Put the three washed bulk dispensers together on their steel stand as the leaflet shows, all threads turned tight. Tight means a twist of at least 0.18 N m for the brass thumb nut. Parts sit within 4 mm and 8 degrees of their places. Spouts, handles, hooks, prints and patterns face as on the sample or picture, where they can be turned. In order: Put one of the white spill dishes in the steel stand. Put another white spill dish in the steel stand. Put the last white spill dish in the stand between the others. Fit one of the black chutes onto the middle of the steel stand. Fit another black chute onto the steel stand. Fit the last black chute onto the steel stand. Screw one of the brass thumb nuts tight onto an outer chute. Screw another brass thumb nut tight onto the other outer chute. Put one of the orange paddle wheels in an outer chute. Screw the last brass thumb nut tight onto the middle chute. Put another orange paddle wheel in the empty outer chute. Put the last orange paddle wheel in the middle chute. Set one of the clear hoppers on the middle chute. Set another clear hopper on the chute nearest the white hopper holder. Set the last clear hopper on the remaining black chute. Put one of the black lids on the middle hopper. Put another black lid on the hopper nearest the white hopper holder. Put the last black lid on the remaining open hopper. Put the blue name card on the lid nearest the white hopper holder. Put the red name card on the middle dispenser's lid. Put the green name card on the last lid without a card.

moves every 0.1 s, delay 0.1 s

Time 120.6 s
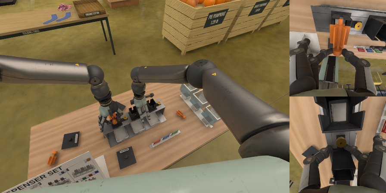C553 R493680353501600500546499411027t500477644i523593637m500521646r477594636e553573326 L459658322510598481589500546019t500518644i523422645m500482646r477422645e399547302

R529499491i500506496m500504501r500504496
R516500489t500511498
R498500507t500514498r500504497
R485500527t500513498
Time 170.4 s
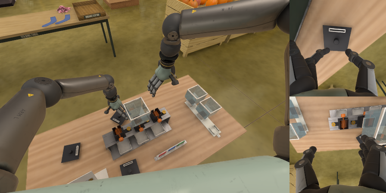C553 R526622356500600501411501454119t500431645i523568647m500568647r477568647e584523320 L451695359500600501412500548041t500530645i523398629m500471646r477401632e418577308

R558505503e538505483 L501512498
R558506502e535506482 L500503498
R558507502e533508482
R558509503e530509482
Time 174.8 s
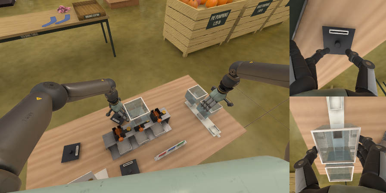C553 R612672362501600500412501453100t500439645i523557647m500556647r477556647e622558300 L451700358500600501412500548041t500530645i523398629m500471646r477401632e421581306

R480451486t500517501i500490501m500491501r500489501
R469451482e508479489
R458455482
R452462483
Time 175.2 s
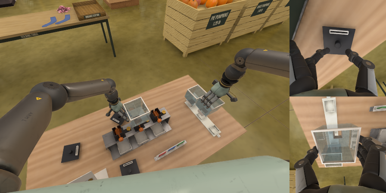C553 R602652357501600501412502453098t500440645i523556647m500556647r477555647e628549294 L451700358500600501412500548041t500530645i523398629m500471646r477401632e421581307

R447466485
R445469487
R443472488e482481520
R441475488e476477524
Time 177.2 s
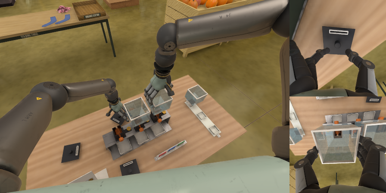C553 R518624343500600501411501454098t500440645i523556647m500556647r477555647e583525321 L451700358500600501412500548041t500530645i523398629m500471646r477401632e422581307

R501499499
hold
hold
hold
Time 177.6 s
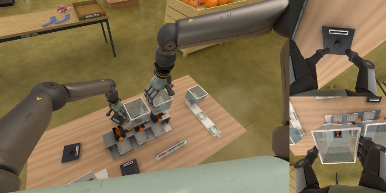C553 R518624343500600501411500454098t500440645i523556647m500556647r477555647e584525321 L451700358500600501412500548041t500530645i523398629m500471646r477401632e422581307

R499504499500499499500
R499510500500498498500
R500513500
R500512499
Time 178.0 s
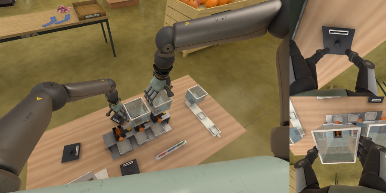C553 R518627344502600501412502453098t500440645i523556647m500556647r477555647e582526322 L451700358500600501412500548041t500530645i523398629m500471646r477401632e422581307

R500509498
R500506498500500500500
hold
hold
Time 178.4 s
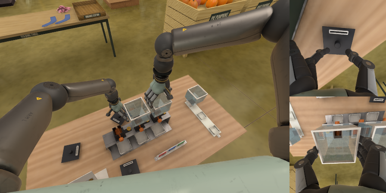C553 R518632344502600501412502453098t500440645i523556647m500556647r477555647e581529323 L451700358500600501412500548041t500530645i523398629m500471646r477401632e422581307

hold
R500500499t500513501i500493501m500493501r500492501
R500501499t500504500i500498500m500498500r500497500
R500500499t500499500i500501500m500501500r500501500
hold
R500499499i500501500m500501500r500501500
R500498498t500500501i500501500m500501500r500501500
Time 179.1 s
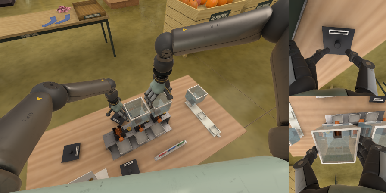C553 R518632344501600501412502453102t500438645i523557647m500557647r477557647e581529323 L451700358500600501412500548041t500530645i523398629m500471646r477401632e422581307

R500497498t500498500i500503500m500503500r500503500
R500495499t500494500i500507500m500507500r500508500
R500487499t500492500i500510500m500510500r500510500
R501479499t500494500i500507500m500508500
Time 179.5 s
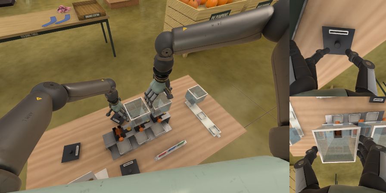C553 R518630344502600501412502453109t500435645i523562647m500561647r477562647e581529323 L451700358500600501412500548041t500530645i523398629m500471646r477401632e422581307

R507475502
R515476507e510486492
R529482516e518490490
R541490523e524497489
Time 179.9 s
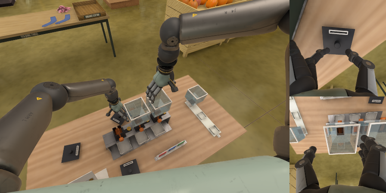C553 R523620347502600501412502453120t500430645i523567647m500568647r477568647e585523320 L451700359500600501412500548041t500530645i523398629m500471646r477401632e422581307

R549498527e524502490
R552504529e523505491
R551508529e520508493
R551511528500501500500e516511495
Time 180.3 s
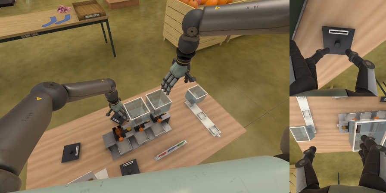C553 R544620359501600501412501453120t500430645i523567647m500568647r477568647e596523315 L451700358500600501412500548041t500530645i523398629m500471646r477401632e421581307

R550514528e512512497
R549517528501500500500e508511499
R548520527501500500500e504515503
R547522527e502523506
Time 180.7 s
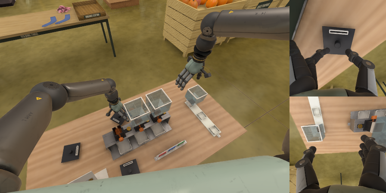C553 R566627372501600500412501453120t500430645i523567647m500568647r477568647e603527313 L451700359500600501412500548041t500530645i523398629m500471646r477401632e421581307

R545526526e499527508
R544531525e495532510
R540536522501500500500e490535512
R534540519e486538514
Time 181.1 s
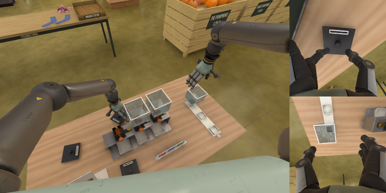C553 R587640384501600500411500453120t500430645i523567647m500568647r477568647e603539315 L451700358500600501412500548041t500530645i523398629m500471646r477401632e421581307

R526543514
R517543509
R508536505e479536508
R502526501501501500500
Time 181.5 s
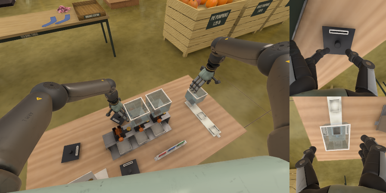C553 R597659390500600500412500453120t500430645i523567647m500568647r477568647e597554320 L451700358500600501412500548041t500530645i523398629m500471646r477401632e421581306

R500514498
hold
hold
hold
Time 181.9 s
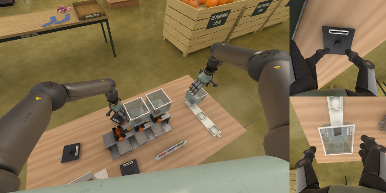C553 R598664391500600500411500454120t500430645i523567647m500568647r477568647e594561321 L451700358500600501412500548041t500530645i523398629m500471646r477401632e421581307

hold
hold
R498499498
R497498497
hold
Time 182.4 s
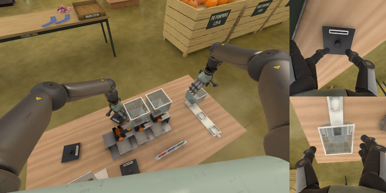C553 R598665391500600501411500454120t500430645i523567647m500568647r477568647e594561321 L451700358500600501412500548041t500530645i523398629m500471646r477401632e421581307

R499498497
hold
hold
R499506498500500499500t500504500i500498500m500498500r500496500 L499505498500500499500t500497500m500503500r500496497
R500513498t500506500i500496500m500496500r500495500 L499512498t500496500m500505500
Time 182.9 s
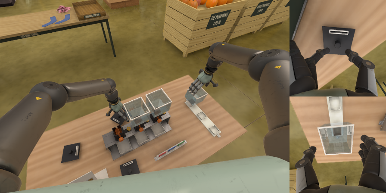C553 R597664391500600501411500454120t500430645i523567647m500568647r477568647e594561321 L451700358500600501412500548041t500530645i523398629m500471646r477401632e421581307

R500517498r500495500 L499516498t500496500
R500517498i500496500m500497500r500495500 L499517498t500496500m500505500
R499515497t500502500i500496500m500497500r500495500 L500514498t500496500m500505500
R499511497m500497500r500495500 L500510498t500496500m500505500
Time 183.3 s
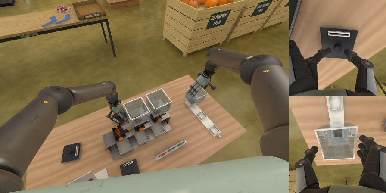C553 R598672391501600500411501454111t500436645i523563647m500564647r477562647e590566322 L451707358501600500412501548033t500526645i523398629m500476646r477398629e425586305

Rt500502499i500496499m500497499r500495500 L499505498t500496500m500505500
R499500497t500503499i500496499m500497499r500495500 L499501498t500496500m500505500
Rt500503499i500496499m500497499r500495500 Lt500496500m500505500
Rt500504500i500495500m500495500r500499500 Lt500496500m500505500
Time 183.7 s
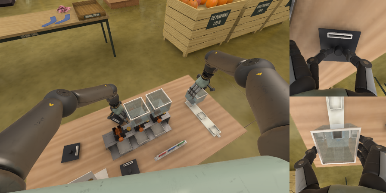C553 R598675391501600500411501454105t500438645i523558647m500560647r477557646e588569322 L451710358501600500412501548023t500522644i523398629m500481646r477397629e427588305

Rt500499500i500494500m500494500 Lt500496500m500505500
Ri500499500m500494500 Lt500498499m500505498
Rt500502500i500498500m500499500r500499500 Lt500493497i500503502m500513494r500504503
Rt500510502i500497501m500498501r500496501 Lt500487495i500506505m500520490r500506505
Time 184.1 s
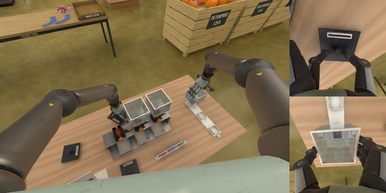C553 R598675391501600500411501454101t500437644i523555646m500555646r477556646e588569322 L451710358501600500412500548018t500520645i523398629m500484647r477397629e427588305

Rt500517502i500493501m500496501r500493501 Lt500486494i500507505m500521490r500506505
Rt500520502i500490501m500492501r500491501 Lt500486495i500506505m500520491r500506505
Rm500491501r500490501 Li500506505r500506505
Ri500488501m500490501r500489501 Li500507504r500507505
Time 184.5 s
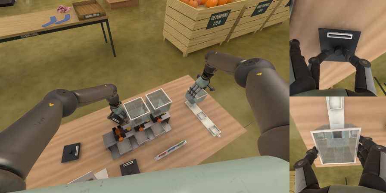C553 R598675391501600500411501454099t500440645i523556646m500556647r477556647e588569322 L451710358501600500412500548016t500519644i523404635m500486646r477404634e427588305

Li500507505r500507505
hold
R499491497 L499494498500499500500i500507504r500505503
R499479497 L499485498500498500500i500505503
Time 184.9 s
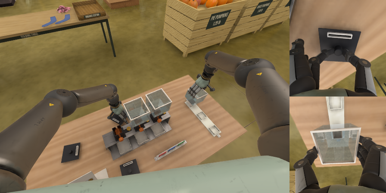C553 R598675391501600501411501454098t500440645i523555646m500555647r477555647e588569322 L451710358501600500412500548016t500519644i523411640m500486646r477411640e427588305

R497463496 L497473499500496500500
R494448493 L494464499500492500500i500504502r500503501
R490439490 L489460500500488500500
R485438488 L483463501500487499500i500502501r500503502e479477501
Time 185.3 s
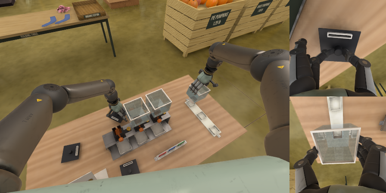C553 R597661390501600501411501454098t500440645i523555646m500555647r477555647e597558319 L450699358500600501409500541016t500519644i523416643m500486646r477415642e419581306

R480438486 L481468502500489499500i500502501r500505502
R477441482e508466492 L483477502500492500500
R472444480e505463491 L488486501r500502501
R469448477e500462492 L495493500499499500500t500486495r500502501
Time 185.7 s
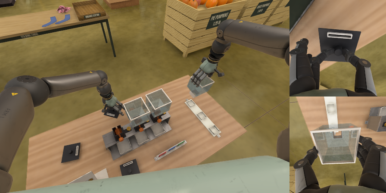C553 R589635384501600501411501454098t500440645i523555646m500555647r477555647e606542314 L443686360501600501403500526016t500519644i523419644m500486646r477420644e410573305

R466450475e497462492
R463453472e494464492
R460456471e491464492
R458459470e486463492
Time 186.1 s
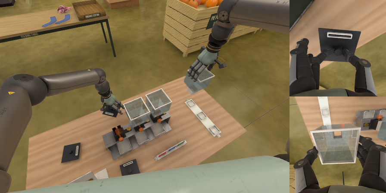C553 R575613374501600501411502454098t500440645i523555646m500555647r477555647e608525308 L442685360501600500403501525016t500519644i523419644m500486646r477422645e409572305

R456460470e484467494
R455463470e482469494
R453466469499499501500e480471495
R452468468e476470494
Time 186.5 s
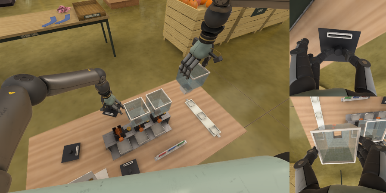C553 R557596362501600502411502454098t500440645i523555646m500555647r477555647e603510304 L442685360501600500403501525016t500519644i523419644m500486646r477422645e410572306

R451470468e474472495
R450472469e473478497
R449475469e469477496
R448477469e467478496
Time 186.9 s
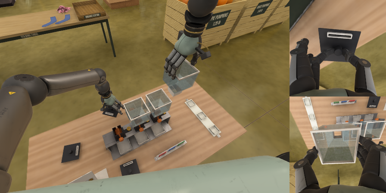C553 R536584348501600501411501454098t500440645i523555646m500555647r477555647e594498301 L442685360501600500403501525016t500519644i523419644m500486646r477422645e410572306

R448480469e467484500
R446483468e465489503
R445487469e462491505
R445492471e459494505
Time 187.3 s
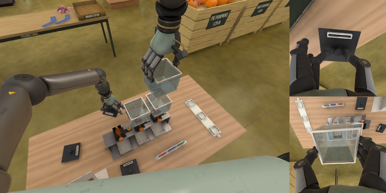C553 R513575335501600501411501454098t500439645i523555646m500555647r477555647e580490299 L442685360501600500403501525016t500519644i523419644m500486646r477422645e410572306

R444498472e457498506
R444505472e454502508
R446514475e453507509
R449524478
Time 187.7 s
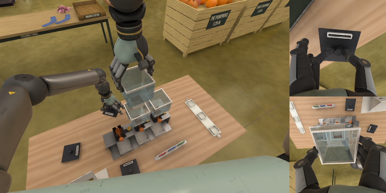C553 R488575322500600501411501454098t500439645i523555646m500555647r477555647e561488301 L442685360501600500403501525016t500519644i523419644m500486646r477422645e410572306

R455535481
R462544486
R472551491 L501499499
R480557494
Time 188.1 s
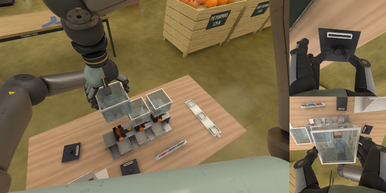C553 R467590314500600501411501454098t500439645i523555646m500555647r477555647e541496306 L442685361501600500403501525016t500519644i523419644m500486646r477422645e411572306

R489558497
R495553499
R499543500
R501530500
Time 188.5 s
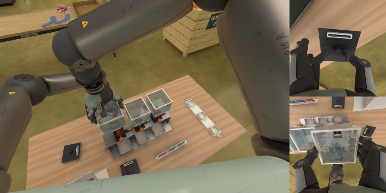C553 R460615313500600500411500454098t500440645i523555646m500555647r477555647e530511313 L442685360501600500403501525016t500519644i523419644m500486646r477422645e411572306

R502517500501501500500
hold
R502500499
hold
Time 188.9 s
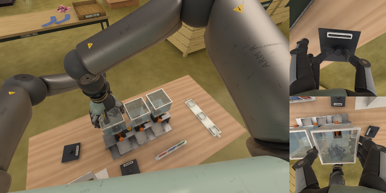C553 R460624313500600501411501454098t500439645i523555646m500555647r477555647e527517315 L442685360501600500403501525016t500519644i523419644m500486646r477422645e411572306

hold
hold
hold
R503499500 L502499499
R504499501 L503498499
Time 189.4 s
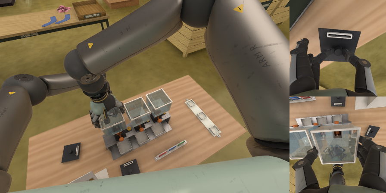C553 R460624313500600501411501454098t500439645i523555646m500555647r477555647e527517315 L442685360501600500403501525016t500519644i523419644m500486646r477422645e411572306

R503499500
hold
hold
R500505499500499500500
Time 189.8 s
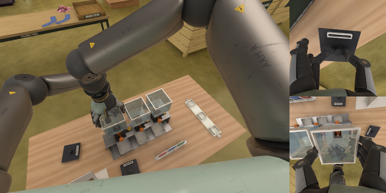C553 R461624314500600501411501454098t500439645i523555646m500555647r477555647e528517315 L443685360501600500403501525016t500519644i523419644m500486646r477422645e411572306

R500511499
R500513499500499500500
R501512499e495506501
R502510498
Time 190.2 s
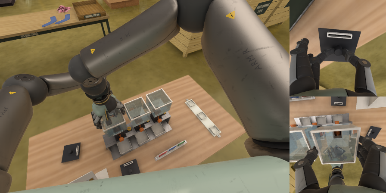C553 R460629314500600501412501453098t500439645i523555646m500555647r477555647e526520316 L443685361501600500403501525016t500519644i523419644m500486646r477422645e411572306

R502506498 L501499498
R501502498
hold
R501499499
hold
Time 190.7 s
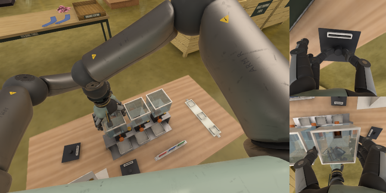C553 R460632314500600501412501453098t500439645i523555646m500555647r477555647e525521316 L443685360501600500403501525016t500519644i523419644m500486646r477422645e411572306

R501500499t500514501i500492500m500493500r500493500 L501496499
Rt500505500i500497500m500498500r500498500 L505483499500499500500
Rt500499500i500501500m500501500r500501500 L509467499501497500500
L514453499500495500500
Ri500501500m500501500r500501500 L519445499500492500500
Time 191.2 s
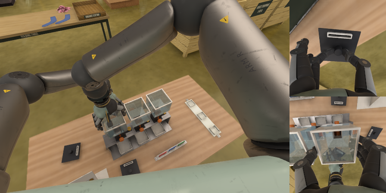C553 R460632314500600501412501453100t500438644i523556646m500556647r477555647e525521316 L444678360501600501403501523016t500519644i523419644m500485646r477422645e409568306

R502498499t500500501i500501500m500501500r500501500 L523441499500489500500e503468505
R502498499t500498500i500503500m500503500r500503500 L525441499499486500500e511458508
R502497499t500495500i500508500m500507500r500507500 L526442498499484500500e516450506
R502495499t500492500i500511500m500510500r500510500 L527443496500483501500e518454504
